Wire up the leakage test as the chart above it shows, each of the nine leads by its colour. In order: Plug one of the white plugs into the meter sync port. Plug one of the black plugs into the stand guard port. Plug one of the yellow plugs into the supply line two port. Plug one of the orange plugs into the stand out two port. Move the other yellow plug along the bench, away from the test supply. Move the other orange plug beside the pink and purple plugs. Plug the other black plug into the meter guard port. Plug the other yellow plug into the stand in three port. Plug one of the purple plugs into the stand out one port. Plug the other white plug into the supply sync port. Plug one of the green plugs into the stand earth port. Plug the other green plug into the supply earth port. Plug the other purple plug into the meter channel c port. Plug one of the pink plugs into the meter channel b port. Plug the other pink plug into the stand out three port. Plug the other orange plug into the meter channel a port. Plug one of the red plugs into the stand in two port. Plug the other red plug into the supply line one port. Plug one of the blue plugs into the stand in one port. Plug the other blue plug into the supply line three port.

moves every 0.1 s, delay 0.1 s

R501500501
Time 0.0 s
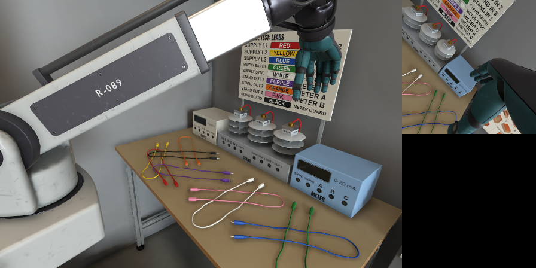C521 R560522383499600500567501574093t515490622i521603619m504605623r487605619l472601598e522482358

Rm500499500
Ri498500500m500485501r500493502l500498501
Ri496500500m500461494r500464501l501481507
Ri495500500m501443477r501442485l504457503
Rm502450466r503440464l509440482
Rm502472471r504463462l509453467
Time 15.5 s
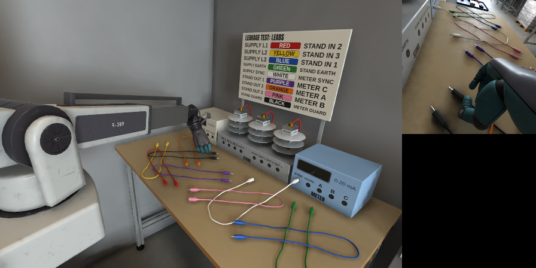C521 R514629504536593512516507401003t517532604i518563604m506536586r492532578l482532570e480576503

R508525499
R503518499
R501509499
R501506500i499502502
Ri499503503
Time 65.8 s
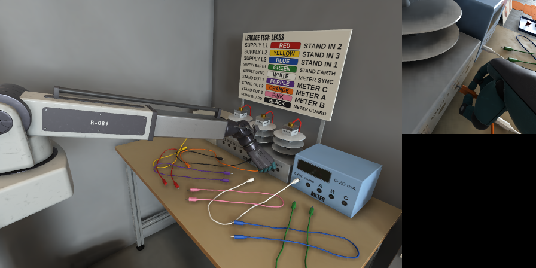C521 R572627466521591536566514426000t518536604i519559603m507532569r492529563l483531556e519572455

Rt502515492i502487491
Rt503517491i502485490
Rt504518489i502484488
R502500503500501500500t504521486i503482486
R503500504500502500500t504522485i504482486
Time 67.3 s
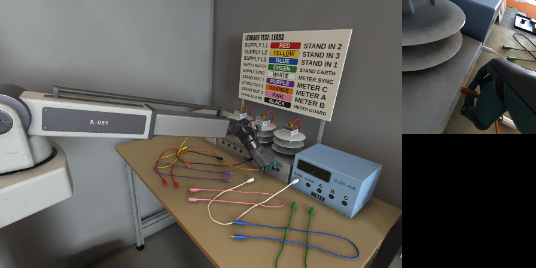C521 R573627468523591535562514423000t516537604i519558602m507532570r492529563l483531556e521572458

R499501499
hold
R499500500
hold
hold
R500500501t501512493i502490494
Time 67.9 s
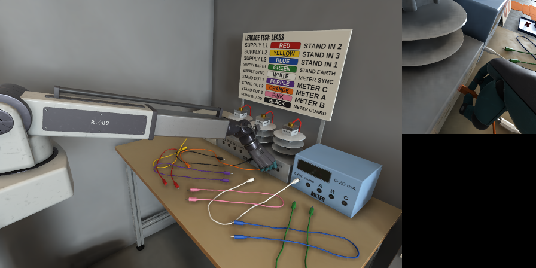C521 R573627467521591535565513425000t517537604i519558603m507532570r492529563l483531556e520572457

Rt500500499i500501500r500500499l500500499
R500500501500501500500t500499500r500500499l500500499
Rr500500501l500500501
Rt500499500i500499500r500500501l500500501
R500499500t500499500i499500500
R497489498t500496501i499502501r500500499
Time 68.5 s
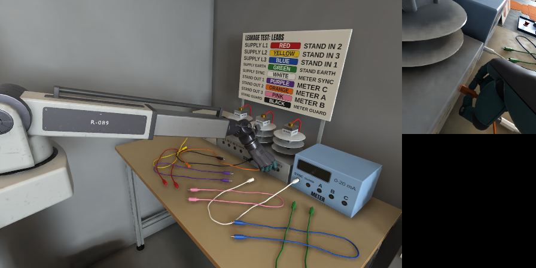C521 R573626467522591535564513425000t517535605i519560603m507532570r492529564l482531556e521572457

R491478495501499500500i500502500
R476474490t500498499i500502500m500500502r500500501l501500502
R460478487500498500500m500501507r500500505l500500508
R445487497499495499500i499501501m500501506r499501509l501499508
R437496510498493499500m500503511r499501506l500500506
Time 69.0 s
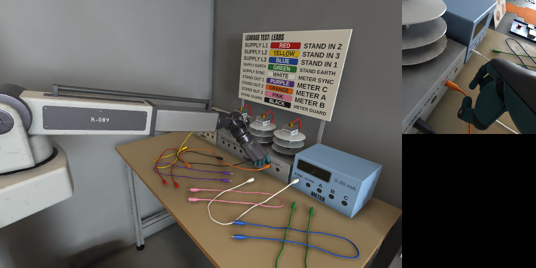C521 R557616464521591536567513427002t517532604i518563604m507533575r492529570l482531562e504563452

R433501518498492500500i500500501m500502507r500501503l500500505
R433501520498491500500m500502505r500501503l500500504
R434501520498490499500m499501503r500501503l500500504
R434502520498490499500m499501503r500501503l500501502
R437502519499491500500m500501503r500501503l500501502
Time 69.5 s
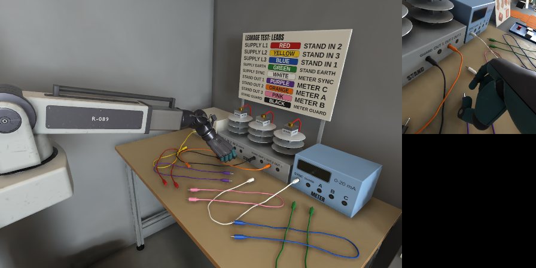C521 R521616473518592535579508439003t517532604i518563605m506535584r492530576l482531568e469562454

R444501518499492500500m500501503l500501502
R456501514499493500500l500501503
R469502510499495501500l500501502
R485501506
R496501502
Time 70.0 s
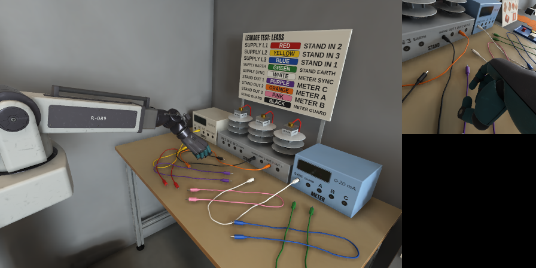C521 R500616479515592535584507447003t517532604i518563605m506536587r492531578l482532570e451562456

hold
hold
hold
B501507500
B504520500
B507533500
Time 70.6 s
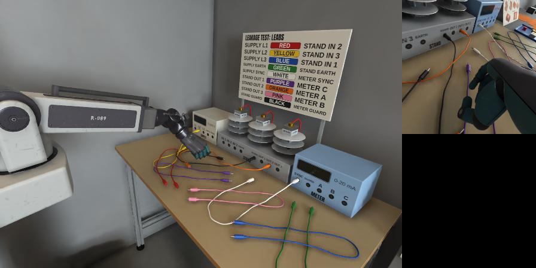C521 R498616481514592536584508447003t517532604i518563605m506536587r492531578l482532570e449562459

B509544500
B511553500
R500500501 B512558500
B513559500
B512556499
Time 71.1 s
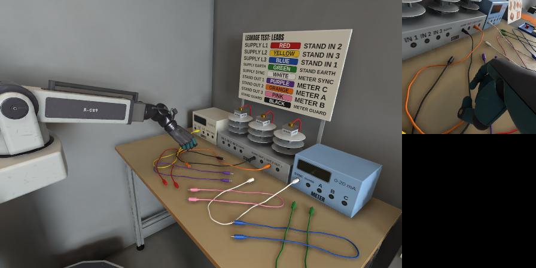C521 R480616505514592535584507447003t517532604i518563605m506536587r492531578l482532570e432562482

B510549499
B508540500
B506528500
B503514500
hold
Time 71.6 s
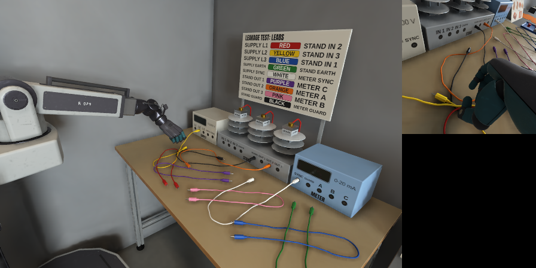C521 R470616521514593535584507447003t517532604i518563605m506536587r492531578l482532570e421562497

hold
hold
hold
R504507507500497500500
R509514514500494500500
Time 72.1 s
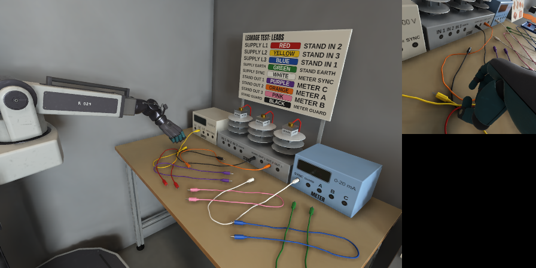C521 R470617521514592536585507448003t517532604i518563605m506536587r492531578l482532570e422563498

R513522521500490500500
R514528524500488500500
R512532520500491500500
R508533514500495500500
R504526507
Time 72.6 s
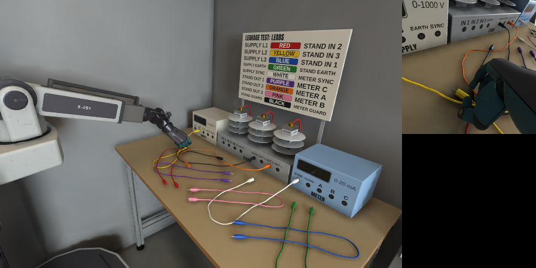C521 R475630531508593537592507461003t517532604i518563605m506536587r492531578l482532570e428573503

R501518502
R500510499
hold
R501505500t499500501i499502501
Ri499502502
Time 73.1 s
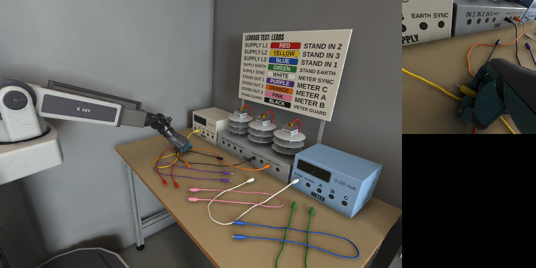C521 R476636532508592537592507463002t518532603i519562603m506536587r492531578l482532570e429579504

hold
Rt499499501i500498501
Ri500497501
Ri500496500
Ri500496500
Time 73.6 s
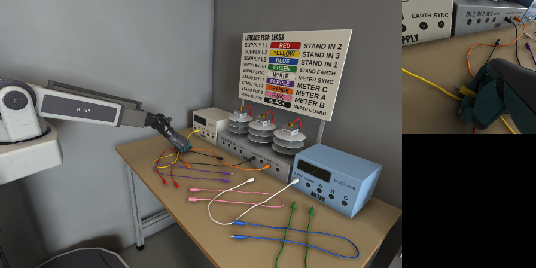C521 R476636532508593537592507463001t519532603i519559603m506536587r492531578l482532570e429580504

Ri500496500
Rt499501501i500499500
Rt500506499i501496498m500499497r500499497l501500498
Rt500510498i502493496m500498496r500499496l502499496
Rt500510497i502492495m500498496r500499496
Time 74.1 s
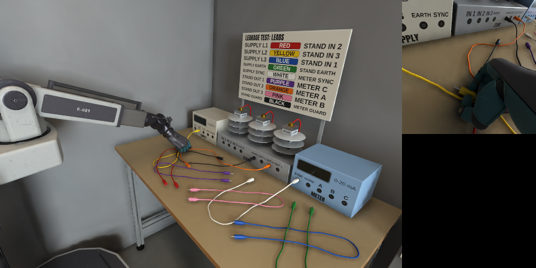C521 R475636532508593537592507463000t519534603i520557603m506535584r492531576l482532568e429580504

Ri501491495m500498496r500499496l502499496
Rt499509496m500498496r500499496l501499496
Ri501490494m501499496r500499496l501499496
Rm501499496r500499496l501499496
R503503500t500511495i503488493m500499496r500499496l501500497
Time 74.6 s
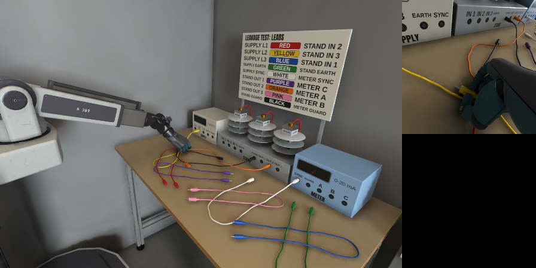C521 R475636532508592537592507463000t519536603i520558604m507533578r492529571l484530562e429579504

R502494503t501517491i503483488m500499496r500499496
R503483508500499500500t501518489i504482487m500499496r500499496l500501499
R505478515500495500500t501517489i504484489m500500496r500500496l500501498
R507477521500491500500t501513491i503488492m500500497r500500496
R509482525500487500500t500510494i502491495m500500497r500500496l500500498
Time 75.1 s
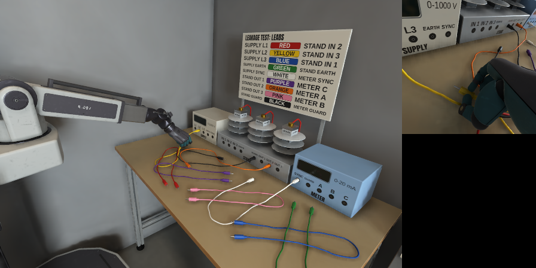C521 R477628538505593537595507469000t519536605i519556603m507532572r492528566l483531558e431573507

R509486528500484500500m500500497l500500499
R502490528500482500500t500512492i502489493m500501498
R494491528501481500500t501514491i503488492r499501498
R484495524501481500500t502515489i503486490
R477499520501482500500t502517488i503485489
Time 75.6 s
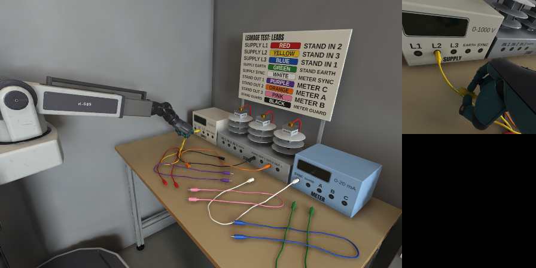C521 R475622553493593537600507501000t518536605i519556603m507533570r492529564l483531556e435568513

R472502513500482500500t502519486i504483487
R470505507500481500500t502520486
R470509501501481500500
R472513496501482500500
R476518493500486501500
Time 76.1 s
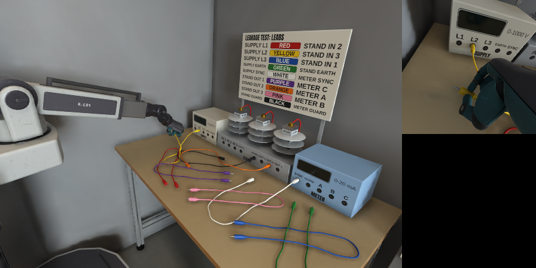C521 R459626556482593533594506534000t518536605i519556603m507533570r492529564l483531556e428571509

R481523493500489501500
R488523496
R495519498500498501500
R498511499t502516489i503486490
Rt501511492i502490493m500500499l501500500
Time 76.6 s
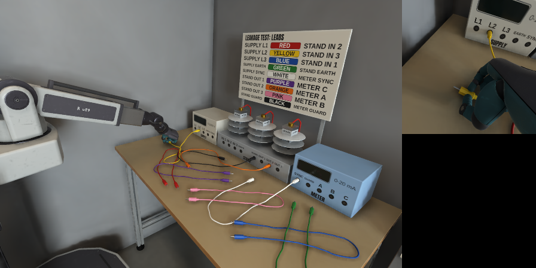C521 R453635554478593531590507544000t518536605i519556603m507533570r492529564l483531556e426579506

Rt501510493i502490494
Rt501512492i502489493
R501500500t501514490i502487491m500500501l501500501
hold
hold
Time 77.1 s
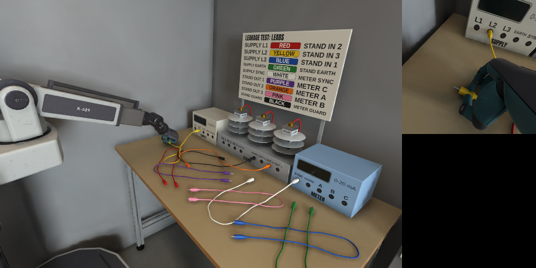C521 R453635554478593530590507544000t518536605i520556603m507532570r492529564l483531556e426579506

hold
Rt501513492i501489493r500500499l500500501
Rt500505497i500495497
Rt500499500i499500500r499500500l501500500
Ri500501500r499500500l501500500
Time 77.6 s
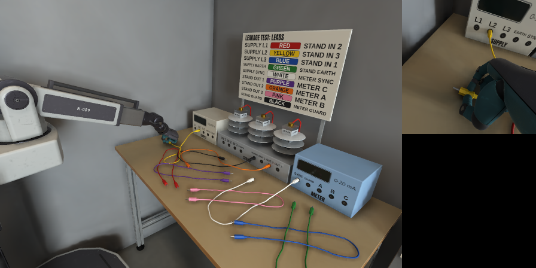C521 R453635554478593530590507544000t518536606i520556603m507532570r492529564l482531556e426579506

Ri500501500r500500499
Rt500499499r500500499
Rt501497500i500502500
Rt500494499i499506501m500500504r500500503l500500502
Rt500496500i499507502m500502509r500501506l500500509
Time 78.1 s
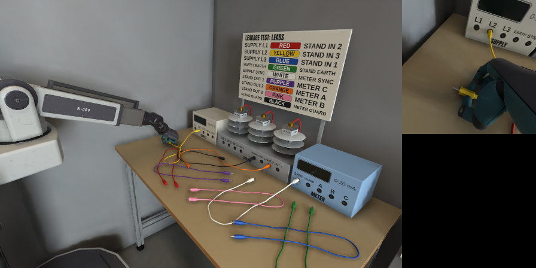C521 R453635554478593530590507544000t518531605i520560604m507532571r492529564l483530556e426579506

Rt500499499i499504501m499502511l500500507
Rt499502499i499501500m499503510r499502509l500501509
R501501500t500502499m499502507
R500502500i500499500m500501503r499501506l500501505
Rt500501500i500499500m500501503r500501503
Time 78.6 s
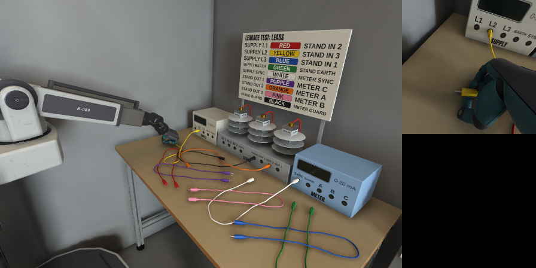C521 R453636554478593531590507544004t518531604i518564604m506535585r491531576l482531568e426579506

R500500500l500501502
R500493500l500501502
R499484499
R496472496
R493463495
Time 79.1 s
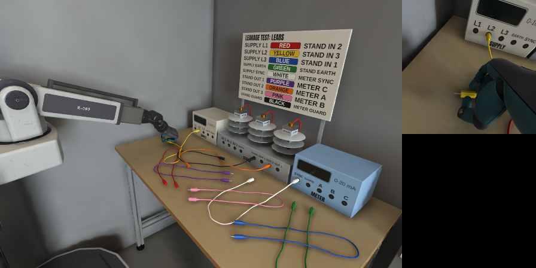C521 R452629553478593530590507544003t518532604i518564605m506536586r491531578l482532570e425573505

R482464493
R469471493
R464483504501499500500
R466494517
R474500522
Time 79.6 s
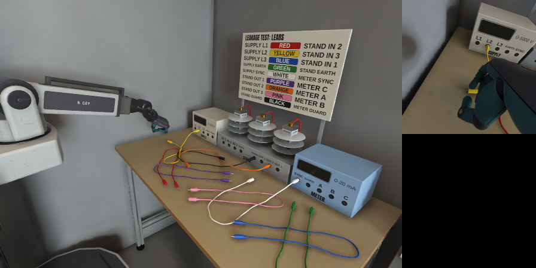C521 R437616554478593531590506544003t517532604i518564605m506536586r491532578l482532570e411562504

R482501518
R490501510
hold
hold
hold
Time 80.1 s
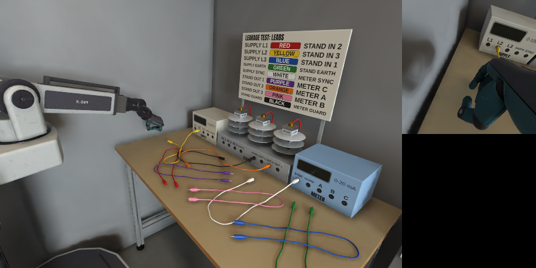C521 R431616559478592531589507544003t517532604i518564605m506536586r491532578l482532570e407563508

hold
B499497500
B498491500
B497483500
B495475500
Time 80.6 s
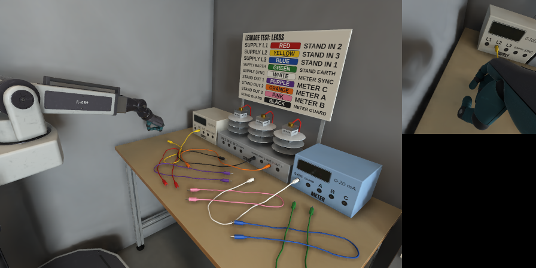C521 R434617556478593531589507544003t517532604i518564605m506536586r491532578l482532570e409563504

B493467500
B492461500
B491455500
B490449500
B489444500
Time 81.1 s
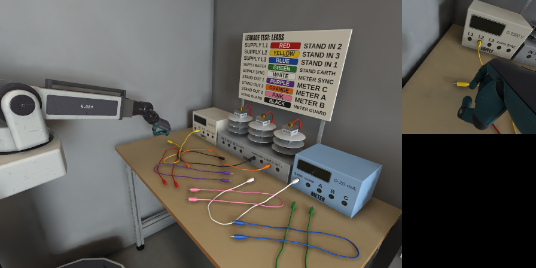C521 R447617538478592531589507544003t517532604i518564605m506536586r491532578l482532570e422563486

B488440500
B488438500
B487435500
B486434500
B487434499
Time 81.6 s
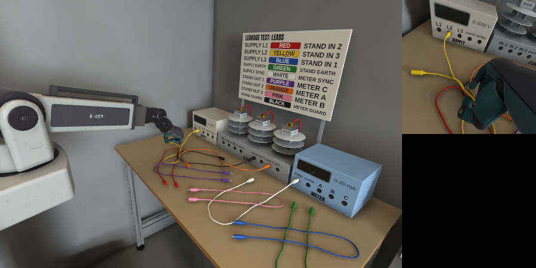C521 R467616510478592531589507544003t517532604i518564605m506536586r491532578l482532570e442563458

B487434499
B487436500
B488439500
B489443500
B489448500
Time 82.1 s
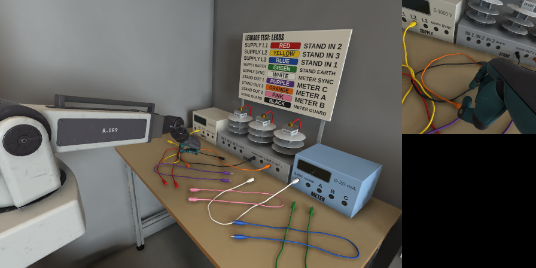C521 R486616484478592531590507544003t517532604i518564605m506536586r491532578l482532570e459563436

B490453500
B492459500
B493466500
B495473500
B496480500
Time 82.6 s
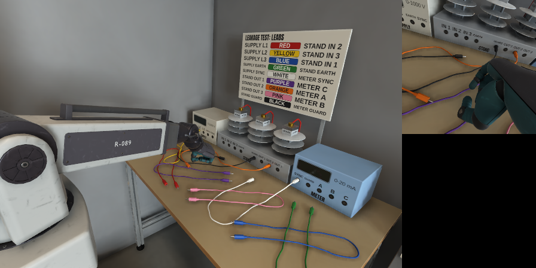C521 R500616464478592531589507544003t517532604i518564605m506536586r491532578l482532570e475563414

B498488500
hold
hold
hold
hold
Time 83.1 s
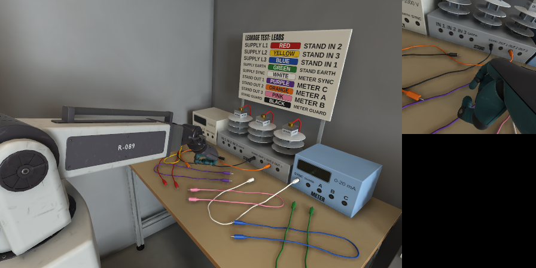C521 R502617462478592531589507544003t517532604i518564605m506536586r491532578l482532570e477563411

hold
R495500506
R488500513
R481499519
R478499521
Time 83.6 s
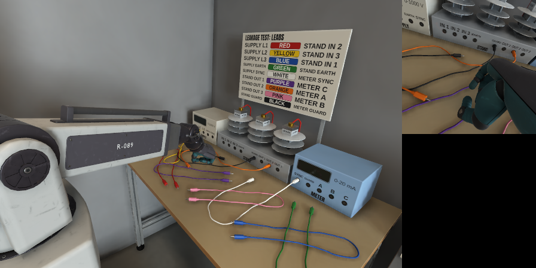C521 R497616467478592531590507544003t517532604i518564605m506536586r491532578l482532570e473562415

R480499519
R485499515
R493499508
hold
hold
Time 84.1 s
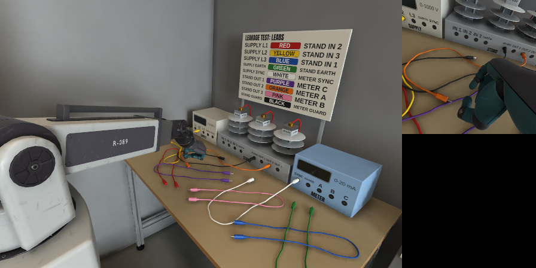C521 R490616473478593531590507544003t517532604i518564605m506536586r491532578l482532570e468562421

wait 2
R497506506500502501500
R494513513500506501500
R492517517500511500500
R491518518499514500500
R492519517500515500500
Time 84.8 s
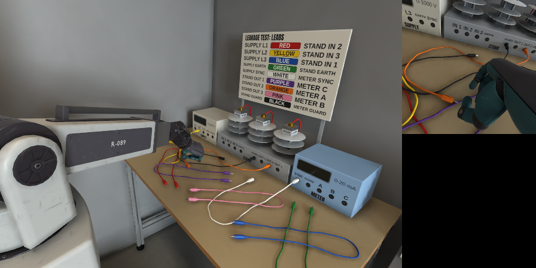C521 R487622479481592533594507533003t517532604i518564605m506536586r491532578l482532570e462568429

R494520515500514500500
R495524512500510501500
R496526509500505501500
R498523505500502500500
R500517501
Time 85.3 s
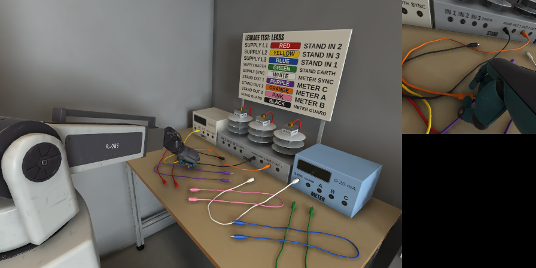C521 R484634486487592536598508516003t517532604i518564605m506536586r491532578l482532570e457579438

R501509500
hold
R500505499i499502502
Ri499502503
hold
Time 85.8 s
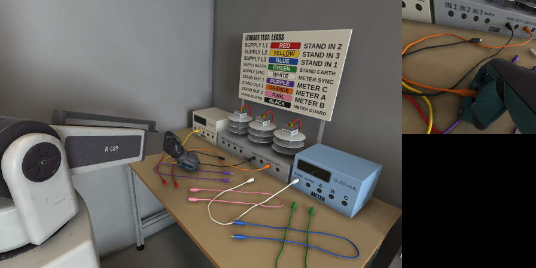C521 R484636486488592536599507516002t518532604i519562603m506536587r491532578l482532570e457580438

Rt499503500i499499502
Rt500505500i500497501
hold
Rt499502500i499501502
Rt499504498i500498500m500500499r500499499l501500500
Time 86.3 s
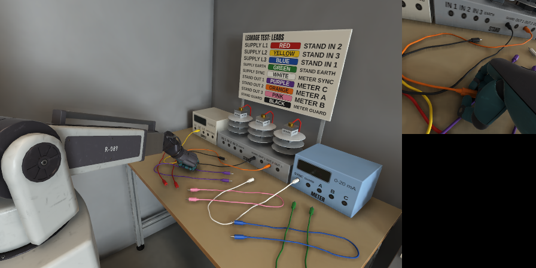C521 R484636486488592536599507515000t519534604i519560603m506536587r491532578l482532570e457580438

Rt500508496i501494498m500498496r500499496l501500497
Rt500510495i501492496l502499496
Rt500510496m500498496r500499496
Rm500498496r500499496l502500496
Rm500499496r500499496l501500496
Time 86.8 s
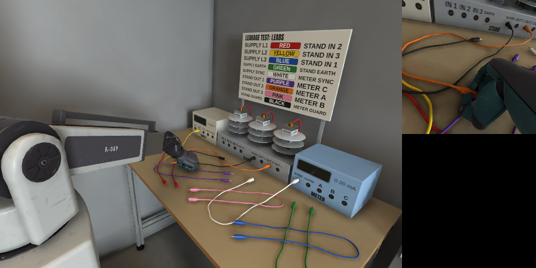C521 R484636486488592536599507515000t519535603i519558602m506534583r491530575l483531566e457580438

Ri502492497m500499496r500499496l501499496
Rm500499496r500499496l501499496
Rm500499496r500499496l501500496
Rt500511495i501491496m501499496r500499496
R503497497t500517490i501486491m501500496r500500496l500501499
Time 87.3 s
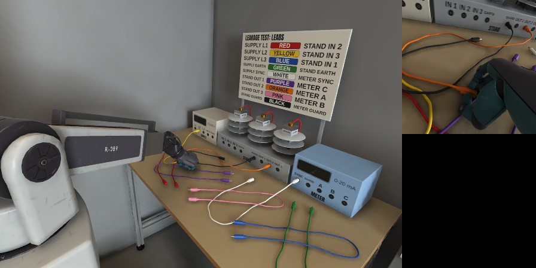C521 R484636486488592536599507515000t519536603i521559603m506532576r492529569l484530559e457580438

R505488492500499501500t501519488i502484489r500500496l500500499
R508482487500495500500t501519488i501484490m500500497
R510482483500491500500t501514492i501489494m500500497r500500496l500500499
R513488480500486500500t500509495i501493497m500500497
R514494479500481500500t501510494i500492496
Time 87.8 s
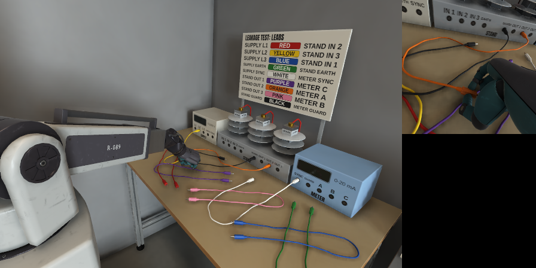C521 R486630481485593535597508522000t518536605i521558603m507532571r492528565l483531556e460574432

R514497478500479500500
R515497477500478500500t501512492i501489493
R515498477500478500500t501515491i502488492
R515499478500478500500t501516489i501486490m500500501l501500501
R514499478500478500500t502518488i500485490
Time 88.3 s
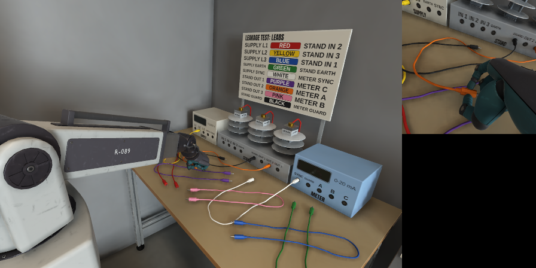C521 R494628467472593525580508560000t517536605i521558603m507532569r492528564l483531556e478572414

R514499478500477500500t503520487i502484489
R514501478500477500500
R514504479500478500500
R513509481500482500500t503520486
R511514483500487500500
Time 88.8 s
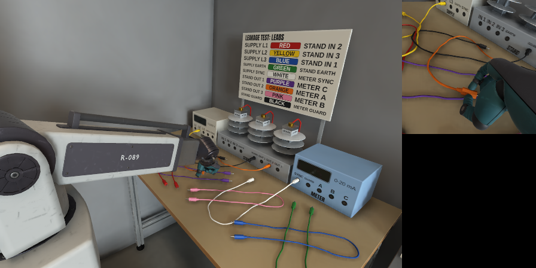C521 R500629455464592513549507587000t517536605i519557603m507532570r492528564l483531556e494574405

R508517487500492500500
R506517491
R504512495t503517489i503487492m500500499
R502504498t502512492i501491495l501500500
Rt501510494i501492496
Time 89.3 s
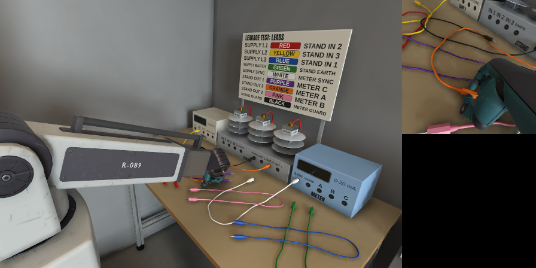C521 R503636450463592510541507591000t518536604i519558603m507532570r492528564l483531556e498579402

Rt501512493i502490494l500500501
Rt501511493i502490494l500500501
Rt500505498i501496498r500500499
Rt500499500i500501500r500500501l501500500
Rr500500501
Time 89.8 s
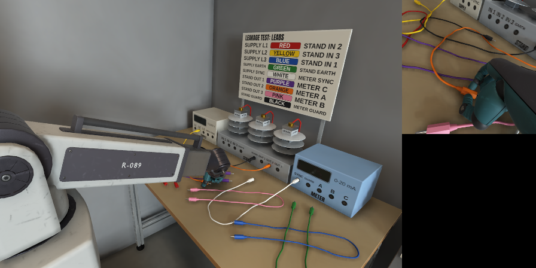C521 R503636450463592509541507591000t518536604i519559604m507532569r492528564l483531556e498579402

Rt500499500r500500499
Rt500499500i500501500r500500499
Rt500497500i500502501
Rt500496501i499503501
Ri499503501
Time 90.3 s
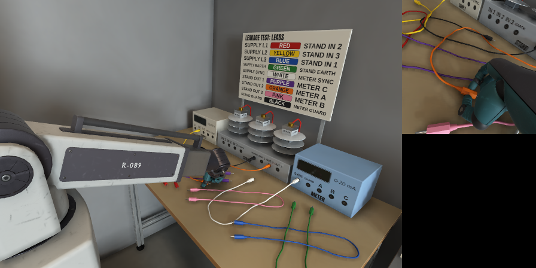C521 R503636450463592509541507591000t518533604i519560604m507532569r492528564l484531555e498579402

Rt500499500i499504501
hold
Rt500500499i499503501
hold
hold
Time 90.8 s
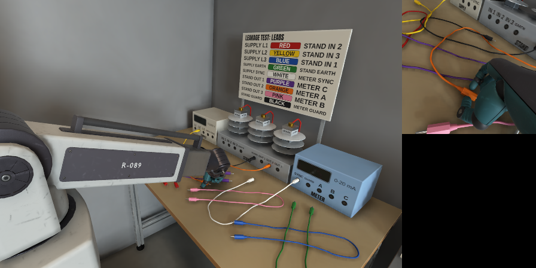C521 R503636450463592509541507591001t518531604i518563603m507532569r492528564l484531555e498579402

R501500501
R502491502
R504480504
R507473507500502501500m500501507r500500503l500500506
R508472509500506501500t499501500i500499500m499501510r499501506l499500505
